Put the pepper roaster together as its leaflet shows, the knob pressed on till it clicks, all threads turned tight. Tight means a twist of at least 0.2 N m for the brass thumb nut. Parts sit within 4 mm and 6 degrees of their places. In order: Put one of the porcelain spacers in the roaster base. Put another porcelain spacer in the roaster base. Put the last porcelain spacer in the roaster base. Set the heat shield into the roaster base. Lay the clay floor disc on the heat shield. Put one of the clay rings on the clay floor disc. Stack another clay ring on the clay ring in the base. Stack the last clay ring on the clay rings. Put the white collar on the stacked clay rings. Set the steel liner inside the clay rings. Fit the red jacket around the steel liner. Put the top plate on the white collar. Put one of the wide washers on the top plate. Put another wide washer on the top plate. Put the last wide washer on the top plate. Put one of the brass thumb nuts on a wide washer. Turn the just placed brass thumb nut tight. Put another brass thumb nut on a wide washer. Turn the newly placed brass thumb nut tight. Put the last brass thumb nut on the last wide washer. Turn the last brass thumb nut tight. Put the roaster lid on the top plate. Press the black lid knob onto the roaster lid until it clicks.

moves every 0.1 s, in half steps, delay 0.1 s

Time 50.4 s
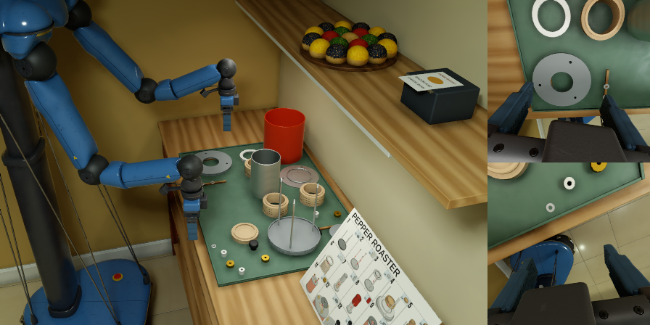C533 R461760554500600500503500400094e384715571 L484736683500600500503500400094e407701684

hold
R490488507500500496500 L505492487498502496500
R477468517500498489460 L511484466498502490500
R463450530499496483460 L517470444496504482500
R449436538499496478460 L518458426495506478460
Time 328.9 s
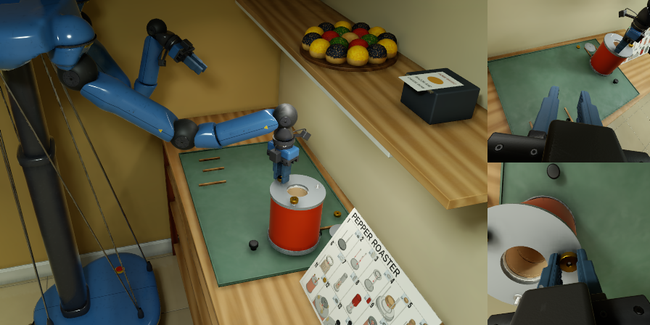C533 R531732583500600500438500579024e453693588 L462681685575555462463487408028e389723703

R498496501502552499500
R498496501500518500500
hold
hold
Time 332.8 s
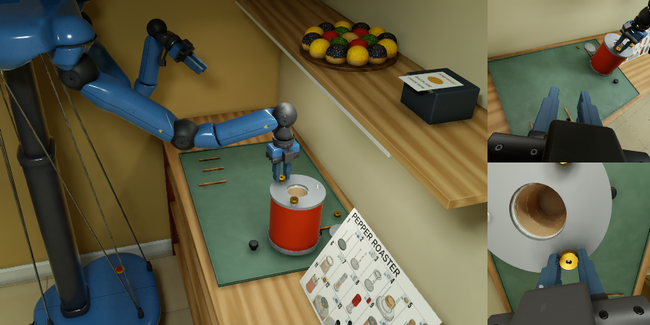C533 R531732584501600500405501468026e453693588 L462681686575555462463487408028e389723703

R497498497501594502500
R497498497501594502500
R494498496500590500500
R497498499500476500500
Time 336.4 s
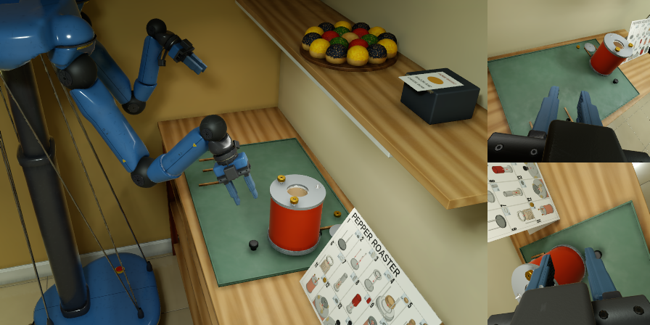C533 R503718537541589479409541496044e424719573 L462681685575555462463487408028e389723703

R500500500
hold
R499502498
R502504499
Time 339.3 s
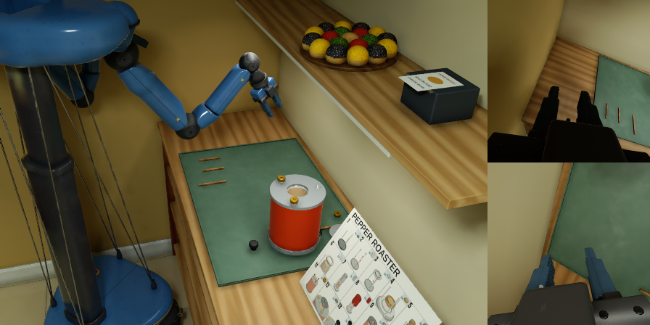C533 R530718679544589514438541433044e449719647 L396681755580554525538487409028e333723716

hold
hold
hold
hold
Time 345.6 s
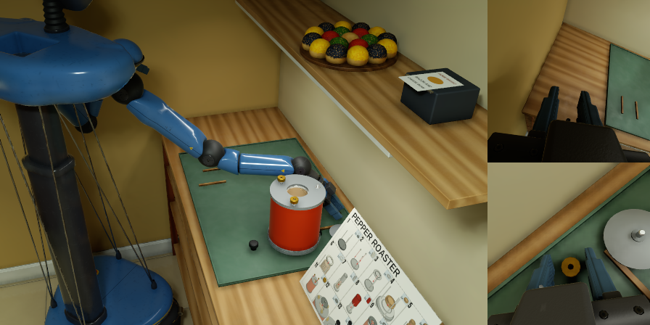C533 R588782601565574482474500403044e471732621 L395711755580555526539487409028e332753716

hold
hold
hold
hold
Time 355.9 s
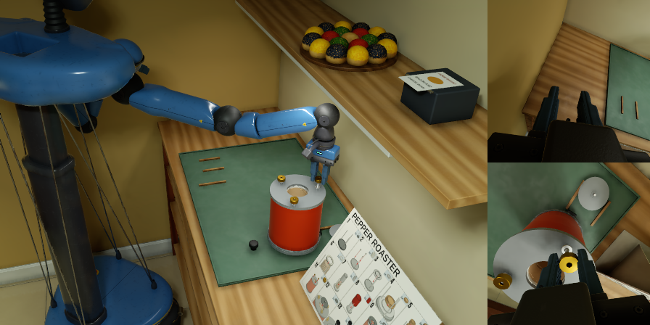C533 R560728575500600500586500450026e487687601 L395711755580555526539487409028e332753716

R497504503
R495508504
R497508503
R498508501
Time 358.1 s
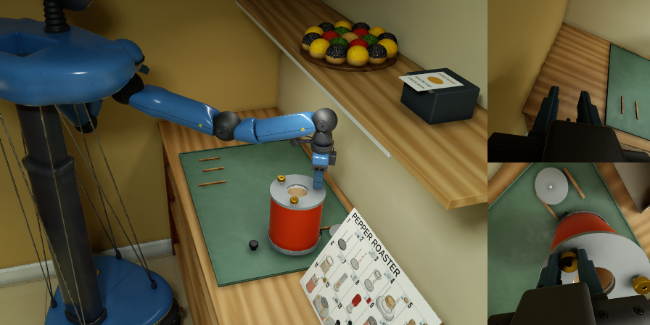C533 R560732576501600500476500403025e486692601 L395711755580555526539487409028e332753716

R497498499501534502500
R497498499501538502500
R497498499500562500500
R497500499500588500500
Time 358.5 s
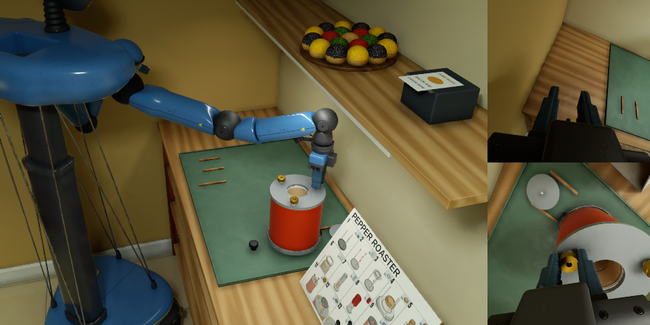C533 R560732576500600500450500413025e486692601 L395711755580555526539487409028e332753716

R497500499500600500500
R497500499500602500500
R497500499502602499500
R497500499502602499500
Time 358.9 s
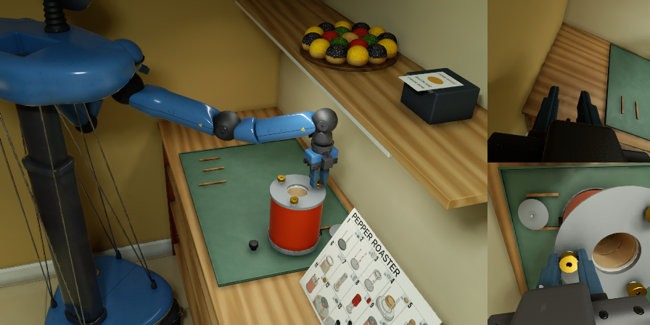C533 R560732576500600500405500467025e486692601 L395711755580555526539487409028e332753716

R497500499501602502500
R497500499501602502500
R497500499500602500500
R497500499500598500500
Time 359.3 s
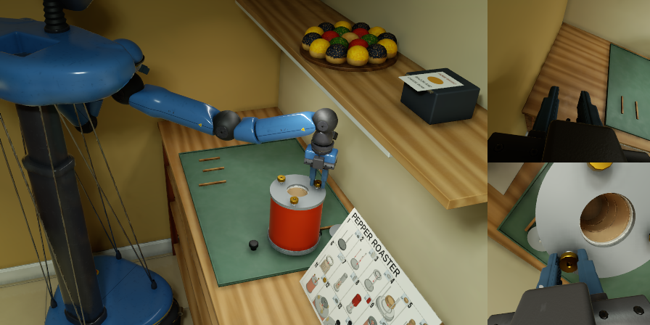C533 R560732576500600500410500543025e486692601 L395711755580555526539487409028e332753716

R497500499501574502500
R497500499500548500500
R497500499500536500500
R497500499503534501500
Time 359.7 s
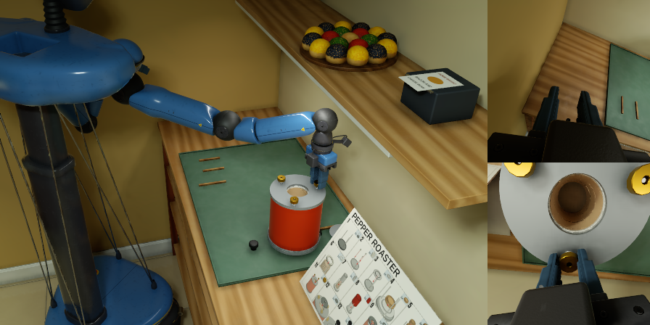C533 R560732576501600500448501585025e486692601 L395711755580555526539487409028e332753716

R497500499500534500500
R497500499500538500510
R497500499501562502500
R497500499501574502500
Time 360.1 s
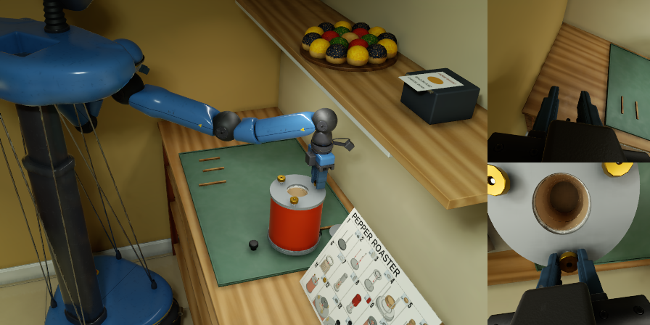C533 R560732576501600500473500596025e486692601 L395711755580555526539487409028e332753716

R497500499500510500500
R499500498500438500500
R500498500500428500500
R501498502500450500500
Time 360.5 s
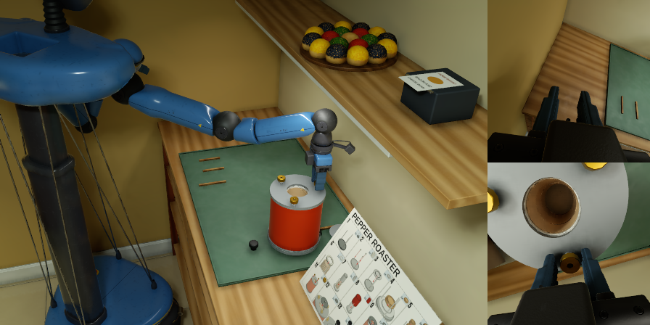C533 R560732575500600500479500598035e486692601 L395711755580555526539487409028e332753716

R501500502500462500500
R500500500500464500500
R500498500500464500500
R498498501500458500500
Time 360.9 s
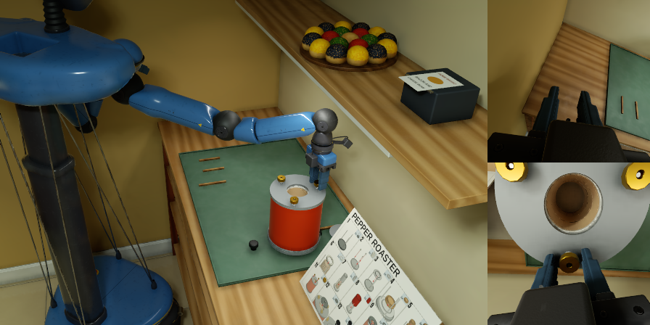C533 R560732576500600500448500585035e486692601 L395711755580555526539487409028e332753716

R498498501500432500500
R500500500500406500500
R500500500500394500500
R499500498500396500500
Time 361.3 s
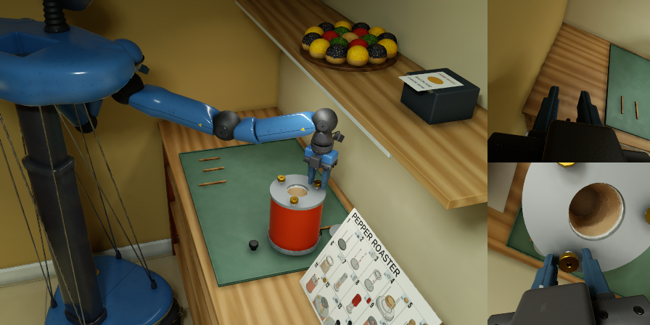C533 R560732576500600500413500548035e486692601 L395711755580555526539487409028e332753716

R499500498500422500500
R500498500500450500500
R500498500500462500500
R500500500500464500500
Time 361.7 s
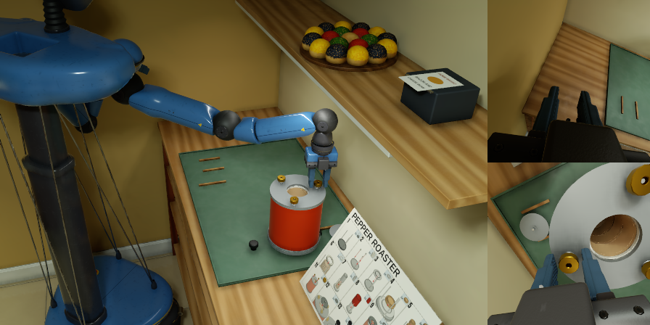C533 R560732576500600500400500490035e486692601 L395711755580555526539487409028e332753716

R500500500500464500500
R498498501500458500500
R498498501500434500500
R500500500500406500500
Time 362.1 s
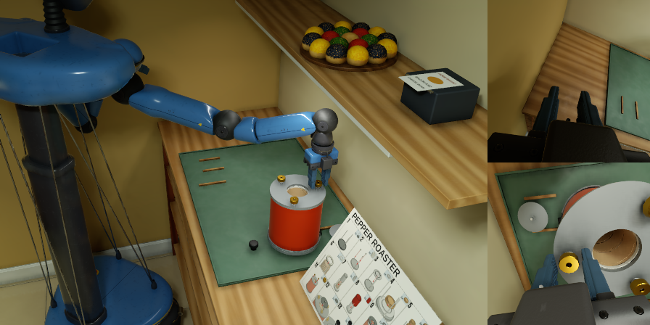C533 R560732576500600500408500461035e486692601 L395711755580555526539487409028e332753716

R500500500499394498500
R500500500499392498500
R500500500500390500500
R499498498500390500500
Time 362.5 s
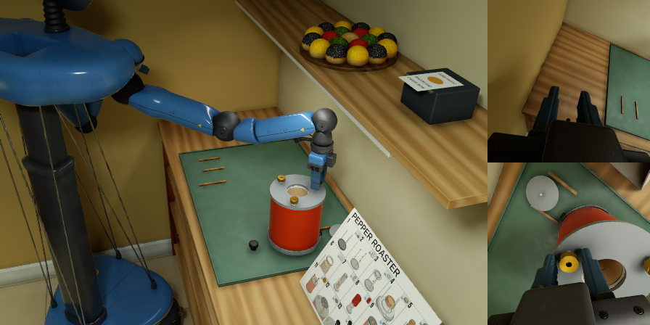C533 R560732576501600500460500408035e486693601 L395711755580555526539487409028e332753716

R497498499500390500500
R498500501500392500500
R500500500500392500500
R500500500499390498500
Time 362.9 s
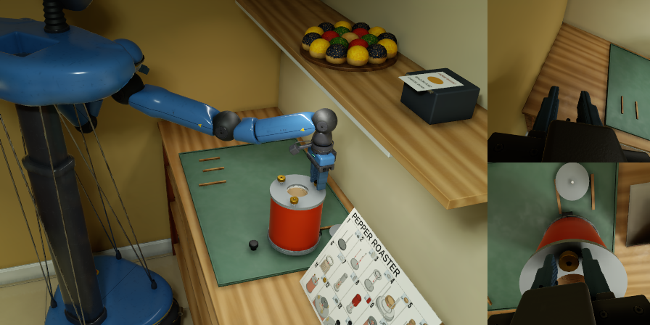C533 R560732576500600501542500409035e486692601 L395711755580555526539487409028e332753716

R500498500499390498500
R500500500498390501500
R500500500498392501500
R500498500499392498500
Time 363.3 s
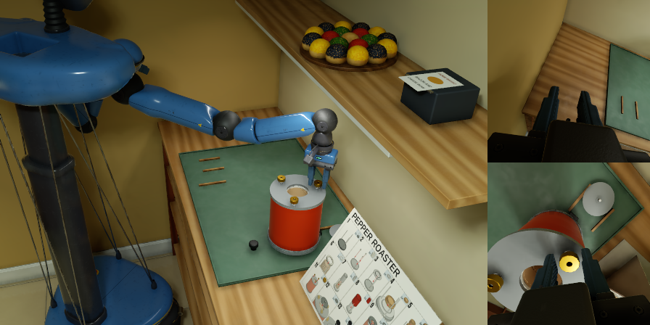C533 R560732576500600500596500471035e486692601 L395711755580555526539487409028e332753716

R500498500499390498500
R499500498500390500478
R500500500500390500500
R500498500500398500500
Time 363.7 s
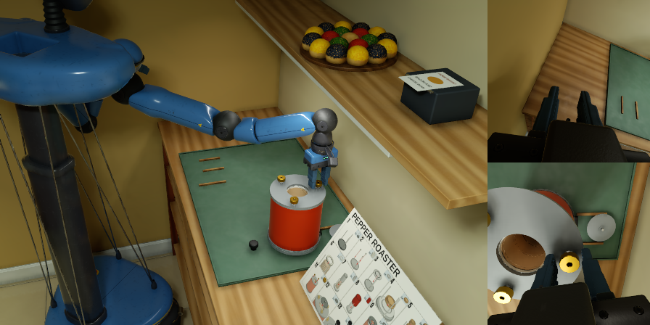C533 R560732576500600500586500551035e486692601 L395711755580555526539487409028e332753716

R498500501500438500500
R497500499500480500500
hold
R497500499500500500500
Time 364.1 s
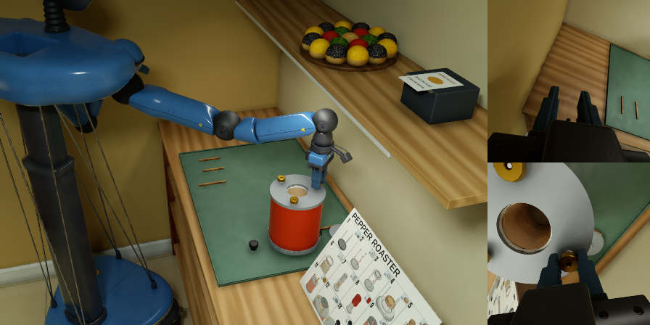C533 R560732576500600500552499586025e486692601 L395711755580555526539487409028e332753716

hold
hold
R498500501500548500500
R497500499500594500500
R497500499500610500500
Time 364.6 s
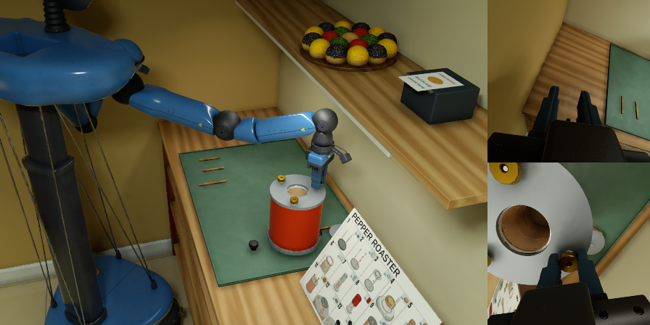C533 R560732576501600500563499578025e486692601 L395711755580555526539487409028e332753716

R497500499500612500500
R498500501501610502500
R498500501501608502500
R498500501500610500500
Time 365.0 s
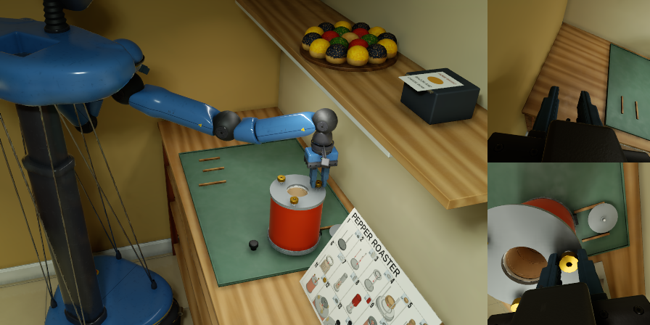C533 R560732576500600500600500505025e486692601 L395711755580555526539487409028e332753716

R498500501500610500500
R498498501503610501500
R498498501502608499500
R500498500500610500500
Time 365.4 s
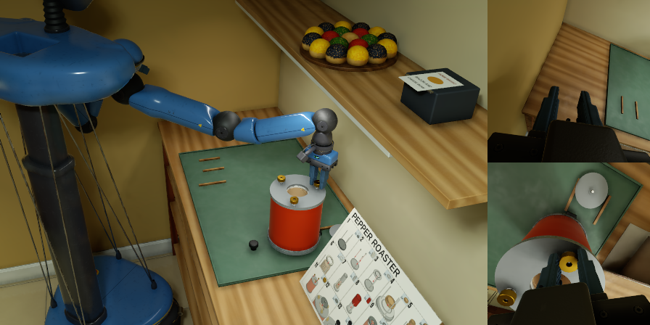C533 R560732576500600500571500429025e486692601 L395711755580555526539487409028e332753716

R500498500503610501500
R500498500502610499500
R499498498500610500500
R500498500503610501500
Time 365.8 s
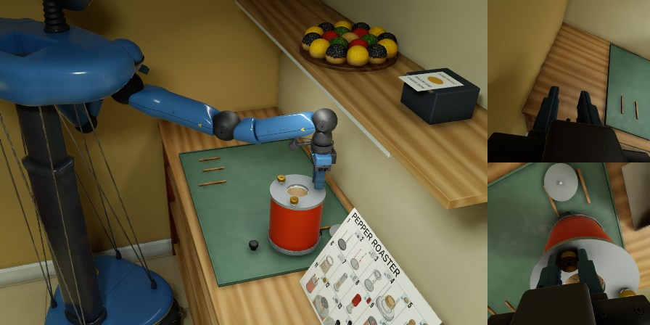C533 R560732576501600500495500400025e486692601 L395711755580555526539487409028e332753716

R500498500502610499500
R499498498500608500500
R499498498500610500500
R499498498502610499500
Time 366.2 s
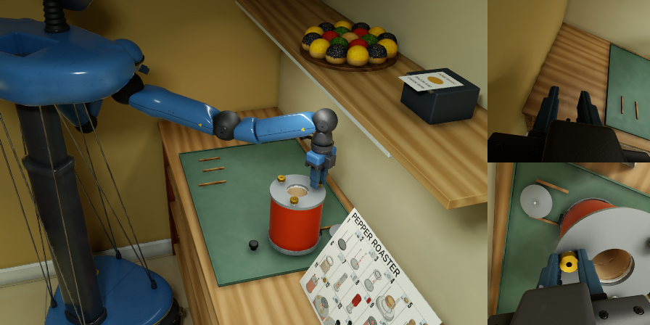C533 R560732576500600500422500437025e486692601 L395711755580555526539487409028e332753716

R499498498502610499500
R499498498500608500500
R499498498500608500500
R499498498500610500500
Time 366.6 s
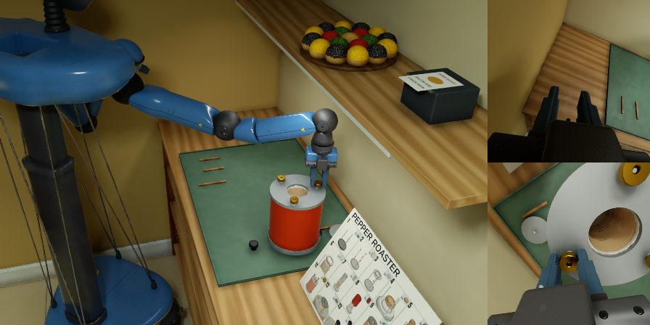C533 R560732576500600500401500515025e486692601 L395711755580555526539487409028e332753716

R497498499500610500500
R497498499500610500500
R497498499501610502510
R497498499500610500509
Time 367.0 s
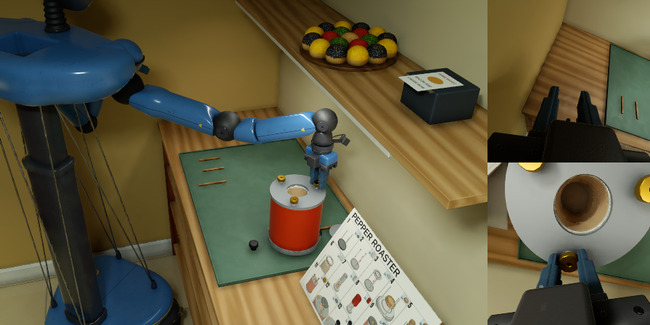C533 R560732576501600500445500584025e486692601 L396711755580555526539487409028e332753716

R497498499500594500500
R497498499502518499500
R500498500500434500500
R500500500500396500500
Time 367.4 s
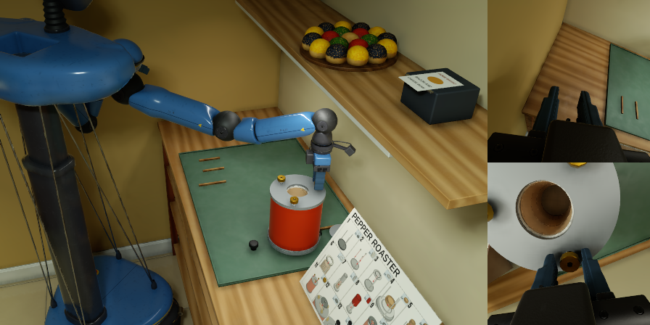C533 R560732575501600500496500600034e486692601 L395711755580555526539487409028e332753716

R501500502500390500500
R498500501500390500500
R498500501500390500500
R500500500499392498500
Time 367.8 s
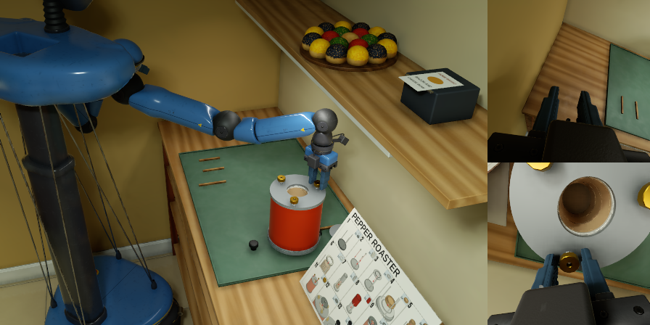C533 R560732576500600501424500566034e486692601 L395711755580555526539487409028e332753716

R500498500499392498500
R500498500500390500500
R500500500498390501500
R499500498500390500500
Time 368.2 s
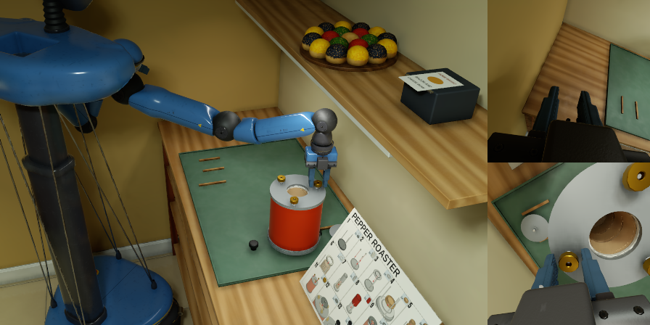C533 R560732576501600501401501488034e486692601 L395711755580555526539487409028e332753716

R500500500500392500500
R500498500499392498500
R498498501499390498500
R497500499500390500500
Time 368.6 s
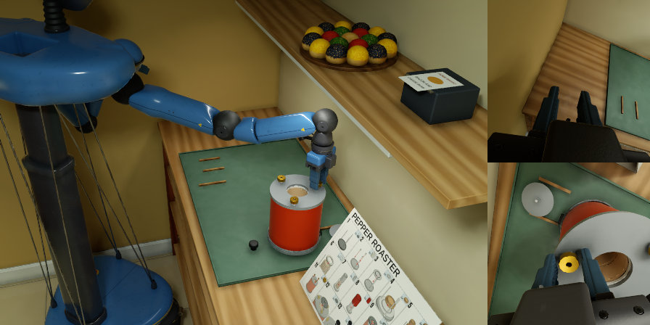C533 R560732576501600500442501418034e486692601 L395711755580555526539487409028e332753716

R500500500498392501500
R500498500500390500500
R500500500500390500500
R499500498499392498500
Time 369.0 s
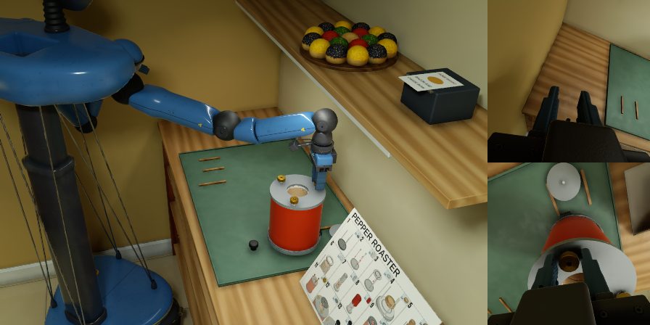C533 R560732576500600501522501403034e486692601 L395711755580555526539487409028e332753716

R500498500499390498500
R500498500500390500500
R498500501498392501500
R498500501499392498500
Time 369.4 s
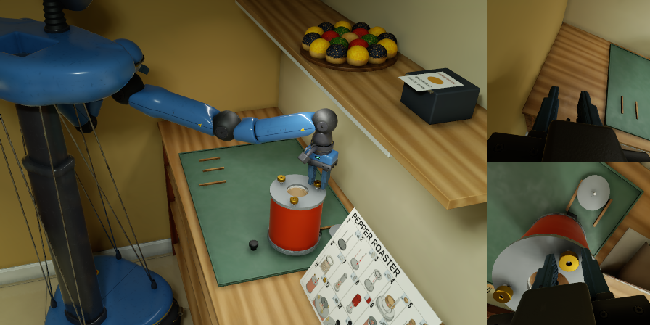C533 R560732576500600501587500451034e486692601 L395711755580555526539487409028e332753716

R500500500499390498500
R500500500500390500500
R500500500500390500479
R500498500499390498500
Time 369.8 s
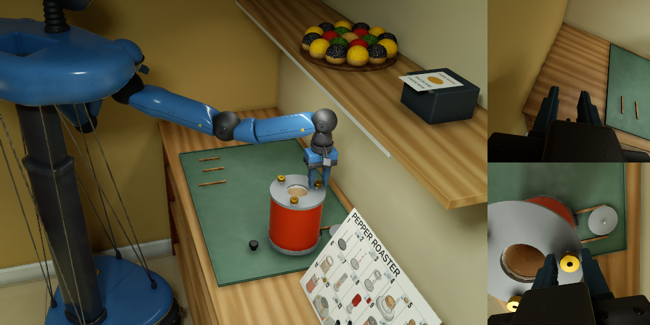C533 R560732576500600501595499532034e486692601 L395711755580555526539487409028e332753716

R500498500499398498500
R500500500500438500500
R500500500500480500500
hold
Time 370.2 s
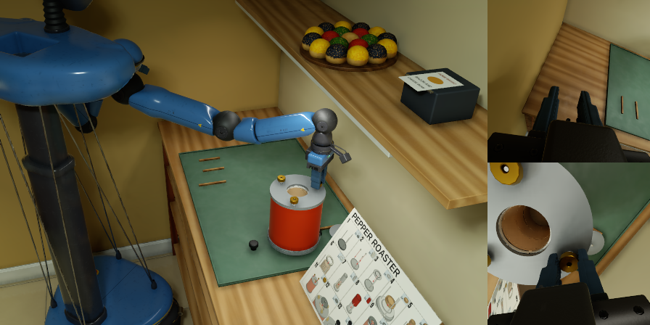C533 R560732576501600501553499585026e486692601 L395711755580555526539487409028e332753716

R499500498500500500500
hold
hold
R499500498500546500500
R499500498500594500500
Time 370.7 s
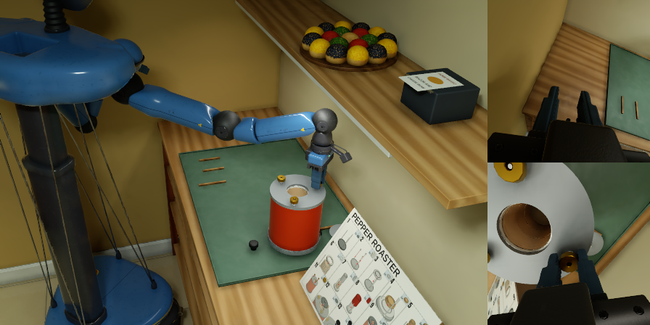C533 R560732576501600501552499586025e486692601 L395711755580555526539487409028e332753716

R499500498501608502500
R499500498501608502500
R497500499500610500500
R497500499500610500500
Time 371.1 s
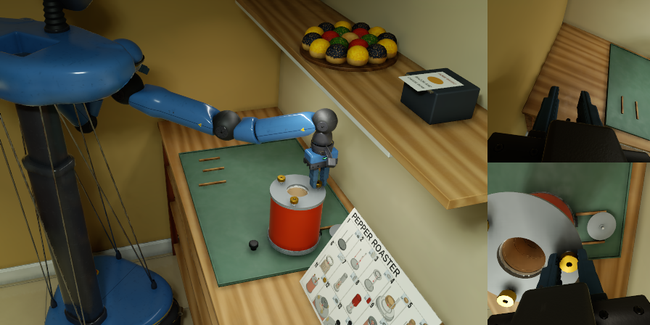C533 R560732576501600501596499526025e486692601 L395711755580555526539487409028e332753716

R497498499501610502500
R497498499501610502500
R497498499501610502500
R497498499501610502500
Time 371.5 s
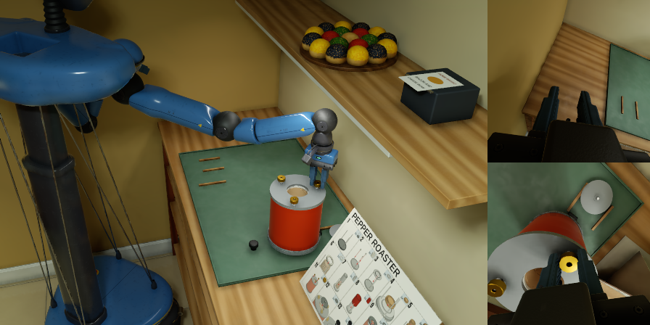C533 R560732576501600500584499446025e486692601 L395711755580555526539487409028e332753716

R497498499501610502500
R497498499503610501500
R497498499503608501500
R497498499503608501500
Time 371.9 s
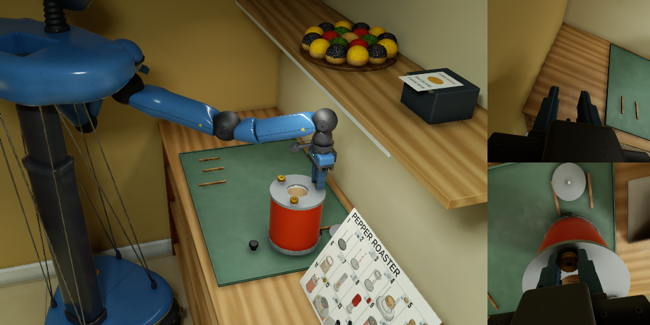C533 R560732576501600500515500401025e486692601 L395711755580555526539487409028e332753716

R497498499502610499500
R497498499502610499500
R497498499503610501500
R497498499503610501500
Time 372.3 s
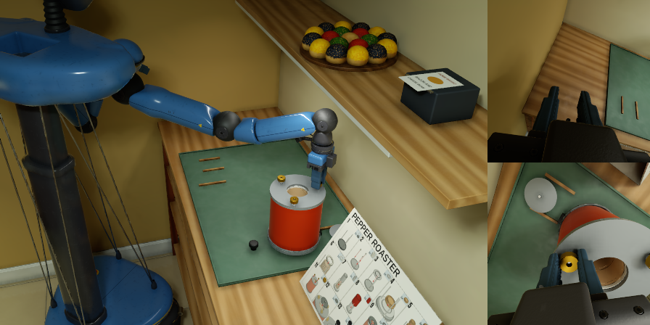C533 R560732576501600500437500422025e486692601 L395711755580555526539487409028e332753716

R497498499502610499500
R497498499500610500500
R497498499500608500500
R497498499500608500500
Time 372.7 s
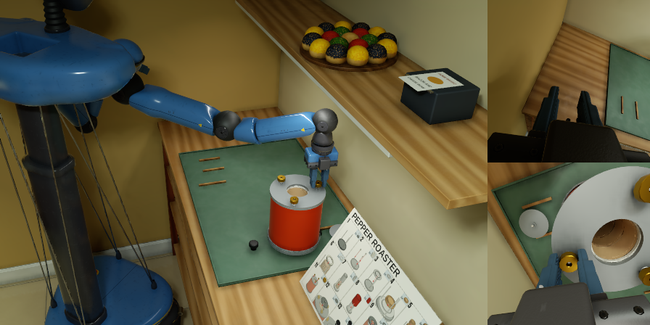C533 R560732576500600500400500495025e486692601 L395711755580555526539487409028e332753716

R497498499500610500500
R497498499500610500500
R497498499502610499500
R498498501502610499510
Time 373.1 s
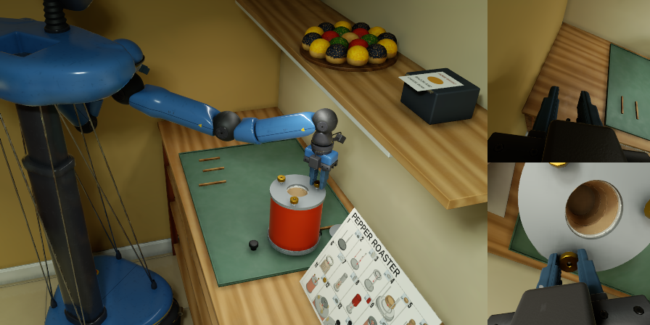C533 R560732576500600500429500570025e486692601 L395711755580555526539487409028e332753716

R497498499501610502500
R497498499501594502500
R500498500500516500500
R501500502500434500500
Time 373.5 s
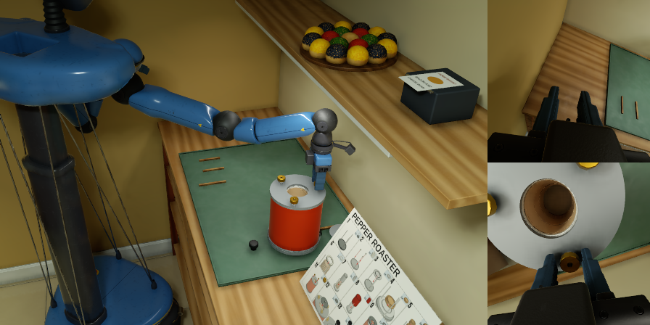C533 R560732575500600500501500600035e486692601 L395711755580555526539487409028e332753716

R501500502500398500500
R500498500500390500500
R500498500500390500500
R500498500500390500500
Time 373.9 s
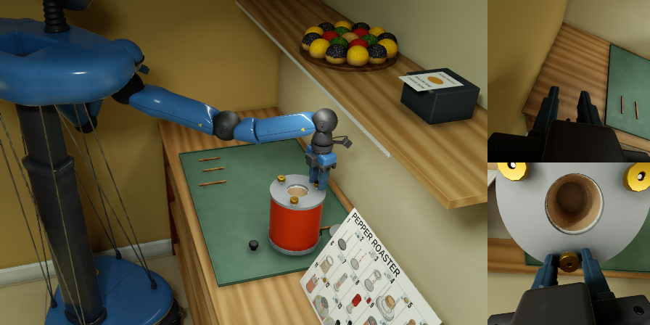C533 R560732576500600500440500580035e486692601 L395711755580555526539487409028e332753716

R500500500500390500500
R500500500500390500500
R500500500500392500500
R497498499500392500500
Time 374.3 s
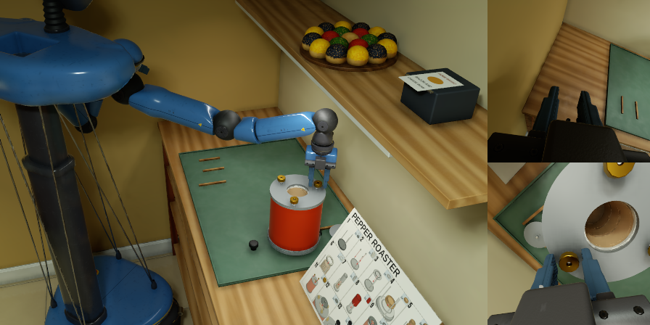C533 R560732576500600500400500509035e486692601 L395711755580555526539487409028e332753716

R497498499500390500500
R500500500500390500500
R500500500500392500500
R500498500500390500500
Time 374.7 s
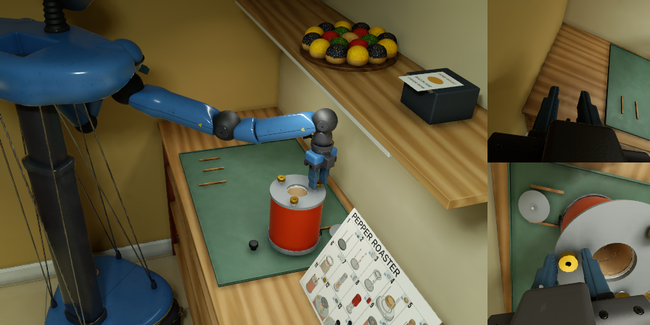C533 R560732576500600500427500432035e486692601 L395711755580555526539487409028e332753716

R500500500500390500500
R500500500500392500500
R498500501500390500500
R500498500499390498500
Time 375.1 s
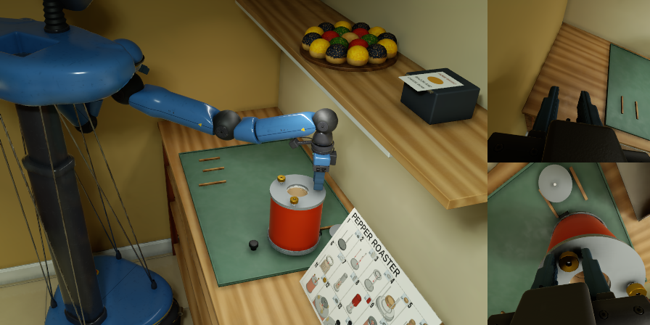C533 R560732576500600500501500400035e486691601 L395711755580555526539487409028e332753716

R500498500499390498500
R500500500500392500500
R498500501500392500500
R499498498500390500500
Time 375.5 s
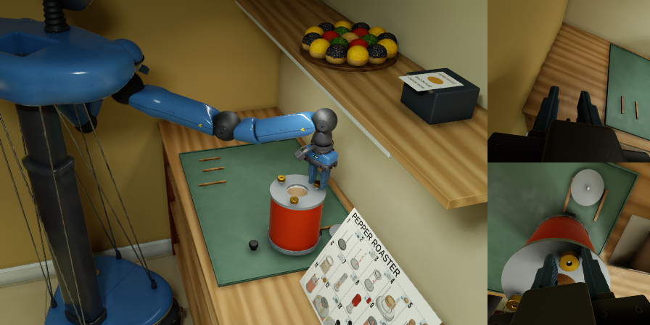C533 R560732576500600500575500434035e486692601 L395711755580555526539487409028e332753716

R499500498500390500500
R500500500499392498500
R500500500499392498500
R500498500500390500478
